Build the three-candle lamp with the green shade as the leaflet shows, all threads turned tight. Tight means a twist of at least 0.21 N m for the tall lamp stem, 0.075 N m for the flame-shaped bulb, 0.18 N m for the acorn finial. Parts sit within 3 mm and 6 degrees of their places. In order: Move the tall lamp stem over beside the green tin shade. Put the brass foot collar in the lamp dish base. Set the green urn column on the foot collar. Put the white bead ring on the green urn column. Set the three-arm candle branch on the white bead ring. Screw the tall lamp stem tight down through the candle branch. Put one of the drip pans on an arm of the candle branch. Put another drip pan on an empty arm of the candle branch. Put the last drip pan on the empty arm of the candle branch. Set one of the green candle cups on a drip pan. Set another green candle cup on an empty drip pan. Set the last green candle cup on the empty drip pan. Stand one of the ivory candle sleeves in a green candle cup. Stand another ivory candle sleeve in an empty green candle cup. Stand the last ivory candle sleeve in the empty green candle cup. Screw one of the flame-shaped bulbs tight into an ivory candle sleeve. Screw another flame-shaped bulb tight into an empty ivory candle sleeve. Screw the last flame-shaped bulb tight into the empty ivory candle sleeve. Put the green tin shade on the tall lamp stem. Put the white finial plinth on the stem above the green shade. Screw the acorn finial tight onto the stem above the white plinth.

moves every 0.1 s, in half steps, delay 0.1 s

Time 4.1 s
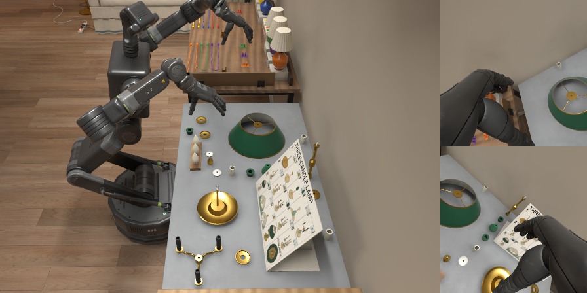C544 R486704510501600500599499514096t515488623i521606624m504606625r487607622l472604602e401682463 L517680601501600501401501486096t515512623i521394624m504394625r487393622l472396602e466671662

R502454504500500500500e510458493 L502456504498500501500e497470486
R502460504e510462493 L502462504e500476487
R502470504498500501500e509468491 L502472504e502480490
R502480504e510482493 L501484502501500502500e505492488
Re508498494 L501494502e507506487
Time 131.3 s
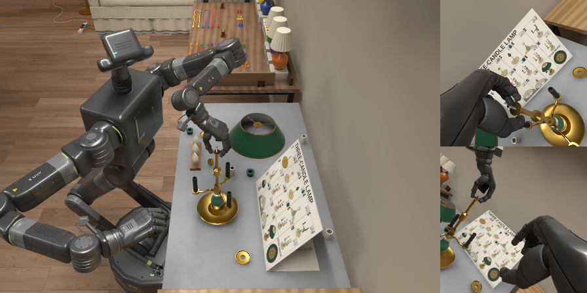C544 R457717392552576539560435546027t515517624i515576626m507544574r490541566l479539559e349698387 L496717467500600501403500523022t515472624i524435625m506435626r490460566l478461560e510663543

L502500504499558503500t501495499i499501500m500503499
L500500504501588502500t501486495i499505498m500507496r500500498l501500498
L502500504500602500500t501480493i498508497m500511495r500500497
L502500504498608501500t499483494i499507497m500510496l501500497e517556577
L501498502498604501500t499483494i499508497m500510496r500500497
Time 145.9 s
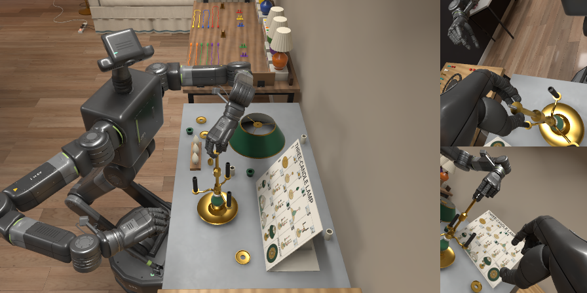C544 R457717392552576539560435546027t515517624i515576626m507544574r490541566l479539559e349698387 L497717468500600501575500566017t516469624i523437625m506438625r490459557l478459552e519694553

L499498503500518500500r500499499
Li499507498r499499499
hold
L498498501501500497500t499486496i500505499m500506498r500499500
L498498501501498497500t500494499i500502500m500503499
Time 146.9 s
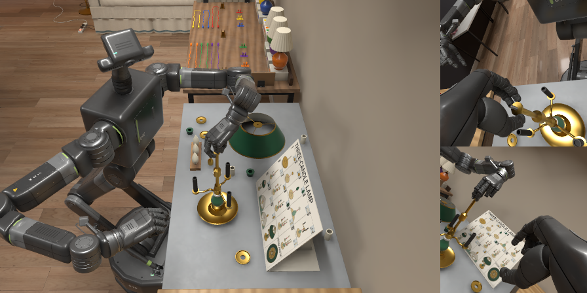C544 R457717392552576539560435546027t515517624i515576626m507544574r490541566l479539559e349698387 L497717468500600500584500554021t516472625i523436625m506436625r490458556l478458551e518695550

L500498504499400498500i500500499
L499496503497398499500t500501500m500499500r500500501l500500501e493454560
L498498501497400499500i500501500
L498498501498402501500
L500498500498402501500
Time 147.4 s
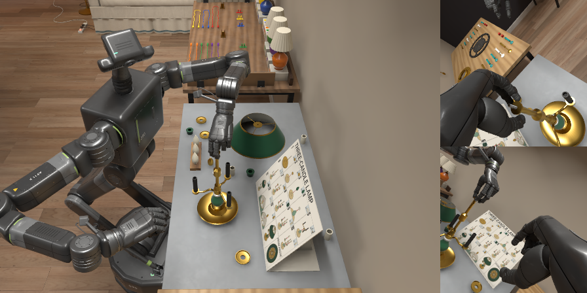C544 R457717392552576539560435546027t515517624i515576626m507544574r490541566l479539559e349699387 L497717468502600501516499599023t515472625i523435625m506434626r490458557l478458551e517685565

L501498502498400501500
L500498500498398501500
L502498499497394499500e482436430
L502498499499392498500
L503498501500392500500e471446405
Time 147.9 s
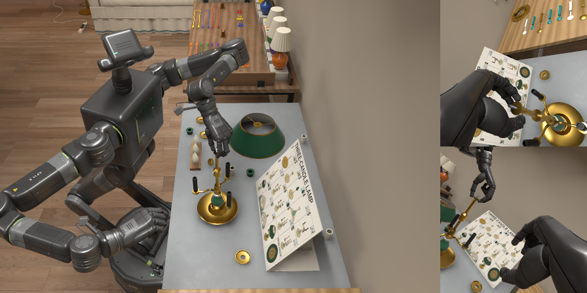C544 R457717392552576539560435546027t515517624i515576626m507544574r490541566l479539559e349699387 L496717468501600501431500573023t515473625i523435625m506434626r490458557l478458552e514670558

L501500502500412500500i500499500r500501504l500500501
L501500502500452500500l501503503
Li500498500m500499500l501501503
Lr500502503l501502505
L502498504500500500500r500502503
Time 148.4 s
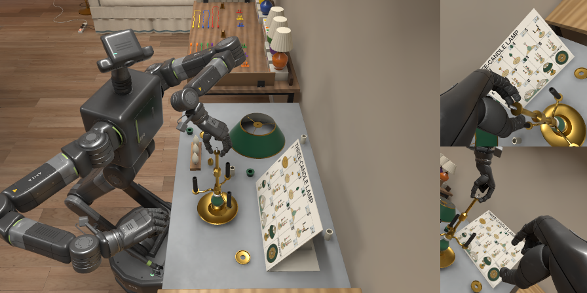C544 R457717392552576539560435546027t515517624i515576626m507544574r490541566l479539559e349699387 L496717467501600500402501521024t515473625i523434625m506434626r490459561l478460554e509662543

Lr500501503l500501504
Lt500497500i500501501m500503500r500499503
L500500500501502502500t500494500i500504501m500506500
L501500502499506503500i500505500
L501498502499514503500t500498499i500502499m500501499
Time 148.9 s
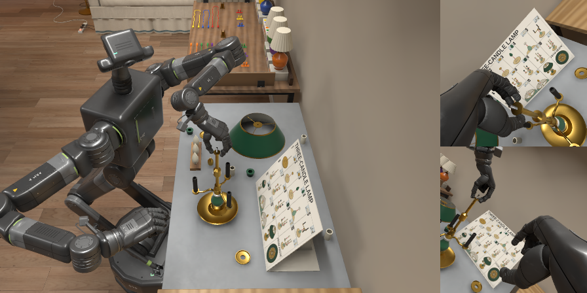C544 R457717392552576539560435546027t515517624i515576626m507544574r490541566l479539559e349699387 L496717468501600501402501522021t515471625i523434626m506436626r490460565l478461559e509662543

L501498502498526501500t500492497i500503498m500502498r500500499l501500499
L501500502498556501500t501487496i499505498m500505497r500500497l501500497
L500500504500586500500t501486495i499506498m500506497e524538578
L502498504500602500500t501486496m500507498r500500497l501500497
L502498504500604500500t500485495i499506498m500508497r500500497l501499497
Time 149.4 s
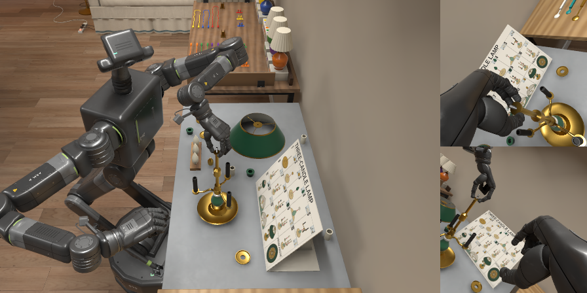C544 R457717392552576539560435546027t515517624i515576626m507544574r490541566l479539559e349699387 L496717468500600500419500558017t516468624i523437625m506437625r490460563l479461557e513668553

L502498504498604501500t500482494i499508498m500509497e513558561
L501498502498602501500t500479492i499510497m500510495r500500497l500500498
L503498501498598501500t500480493l500500498
L503498501498598501500i498509497m500510496r499499497e514574488
L501498502500598500500t499481493m500509496l500499498
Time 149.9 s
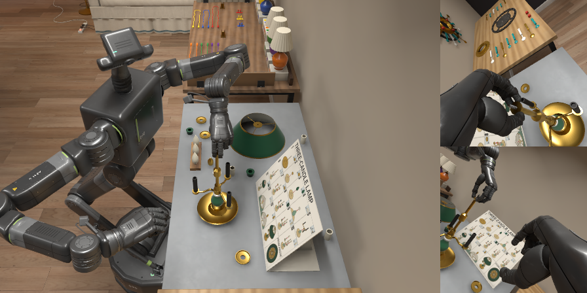C544 R457717392552576539560435546027t515517624i515576626m507544574r490541566l479539559e349698387 L496717468500600501488499599016t517468624i524437625m506437625r491460559l479461554e517682567

L501498502500604500500t499484494i499506498m500507497
L501498502500608500500t499483494i499507498m500508497r500499499l500499499
L501498502500608500500t499485495i499506498m500507497l500499499
L500498500500584500500t499483494i499507498m500508497r500499499
L500498500500544500500t499482494i499508498m500509497r500499499
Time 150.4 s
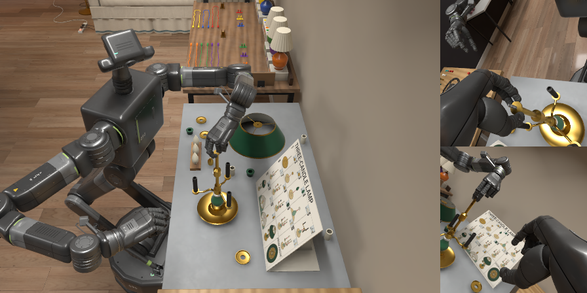C544 R457717392552576539560435546027t515517624i515576626m507544574r490541566l479539559e349699387 L497717468500600500578500562016t516468624i524437625m506437625r490459557l478459551e519696552

L499498503r500499499
Lr500499499
Lt498485495i499506498m500507497
Lt498489497i499504499m500505498
hold
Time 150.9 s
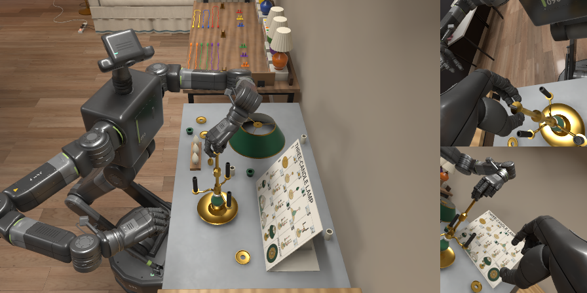C544 R457717392552576539560435546027t515517624i515576626m507544574r490541566l479539559e349699387 L497717468499600500589500546016t516468624i524437625m506437625r490457556l478459551e518697547

Lt499494499i500502500m500503499
L501498502500496500500t500499500i500501500m500501500
L501498502500490500500t500500499i500499500m500499500
L499498503499482498500t500501500i500498500m500498500
L500500504499458498500t500501500i500497500m500498500
L500500504499424498500t500501500e503486566
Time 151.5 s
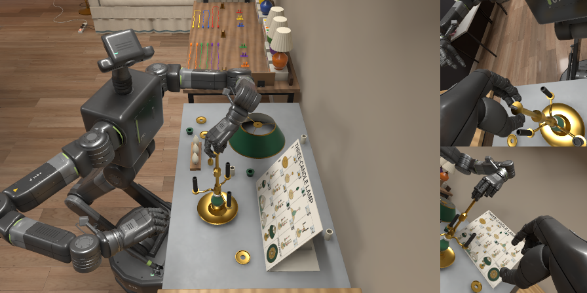C544 R457717392552576539560435546027t515517624i515576626m507544574r490541566l479539559e349699387 L497717468500600500585500552020t516471624i524436625m506435625r490457556l478459551e518696549

L500498504500402500500i500499500
L497496504498396501500m500499500r500501502l500501502
L496498502498396501500t500501500l501502502
L498498501498400501500
L500498500498400501500r500500502l500500502
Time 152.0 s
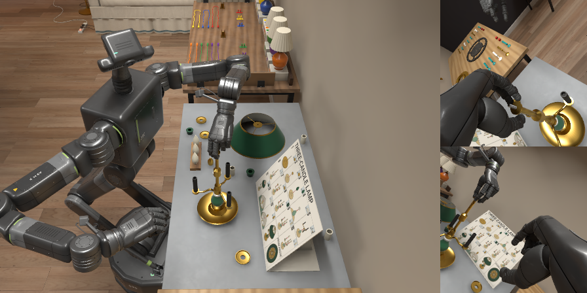C544 R457717392552576539560435546027t515517624i515576626m507544574r490541566l479539559e349699387 L497717468501600500529500596023t516472624i524434625m506434625r490458557l478459552e518689565

L501498502498400501500l500500501e490436480
L500498500500398500500r500500502l500501502
L502498499500396500500i500499500r500500502l500500502
L502500499498394501500l500500502
L503500501498392501500t499501500r500500502e475446407
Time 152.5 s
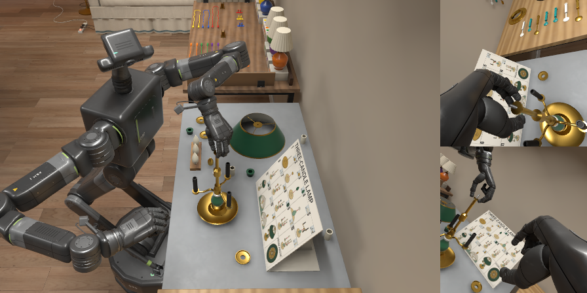C544 R457717392552576539560435546027t515517624i515576626m507544574r490541566l479539559e349699387 L496717468501600500435500576024t516472624i524434625m506433625r490458560l478461555e515674558

L501498502500404500500r500500502l500500502e468442415
L501498502502444499500
L501498502500480500500r500500502
L503500505501496502500l501500502
Lr500500502
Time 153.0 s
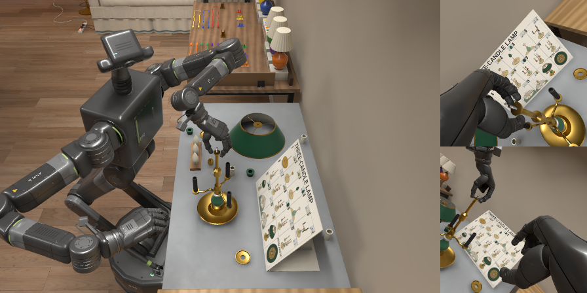C544 R457717391552576540560435546027t515517624i515576626m507544574r490541566l479539559e349699387 L496717467501600499402501522025t515473624i524433625m506433625r490458563l478461557e510664543

Lt500499500i500501500m500501500r500501503l501500502
L500500500501502502500t500495500i500505500m500505500
L500500500501504502500
L501500502501512502500t500496500i500505500m500504500
L502498504500522500500t501495499i499503499m500503499r500500499
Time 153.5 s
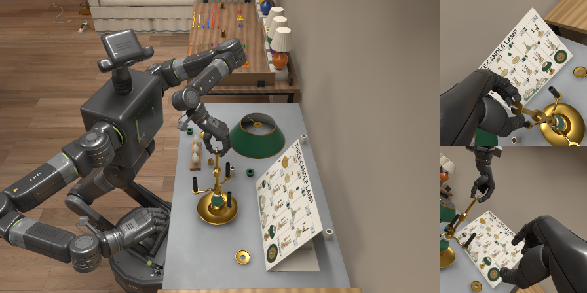C544 R457717392552576539560435546027t515517624i515576626m507544574r490541566l479539559e349699387 L496717468500600501403500523019t515471624i524436626m506437626r490459566l479461559e510664543

L502500504498548501500t502487496i498506498m500506497r500500497l500500498e511512544
L501500502499580503500t501481494i498509497m500508496
L502498504499600503500t500484495i499508497m500507497r500500497l501500497
L502498504498608501500t500484495i499510497m500508497r500500497
L499498503497604499500t500485495l501500498
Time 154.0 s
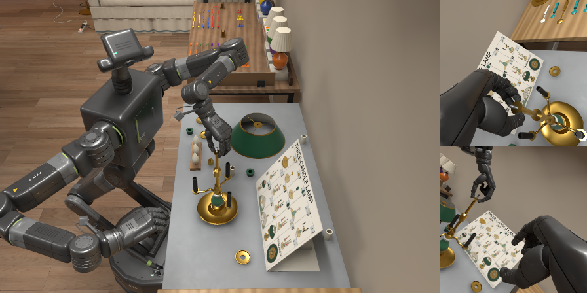C544 R457717392552576539560435546027t515517624i515576626m507544574r490541566l479539559e349699387 L497717468499600501428498570016t516469624i524437625m506438625r491459563l479461557e514671557

L499498503497600499500i498509497m500507497r499500497l500500498
L502498504498598501500l500500498
L502498504499596503500t500486495r500500497l500500498e508546498
L501498502500598500500t499486496r500499497l500499498
L499498503500602500500i499510497m499508497l500499498
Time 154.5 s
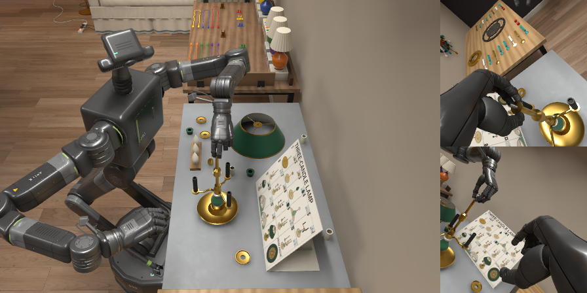C544 R457717392552576539560435546027t515517624i515576626m507544574r490541566l479539559e349699387 L497717468499600501511499599016t516468624i524436625m506438625r490460559l479460554e517686566

L500498504500606500500t499485495l500499498
L500498504498608501500
L499498503498592501500t500486496r500499499l500499499
L499498503500552500500e496500453
L499498503500518500500
